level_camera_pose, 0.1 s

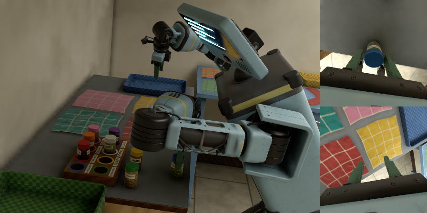R 45 489 1738, 1 94 35, 27 -34 90, 54. L 137 658 1230, -1 100 0, 11 0 99, 57. Base. Camera 720, 4 35 94, 99 -11 0
R511622684501594535527466590054 L534665557499600500511500599057 B500500500

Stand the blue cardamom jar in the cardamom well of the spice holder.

L534665558499600500511500599052
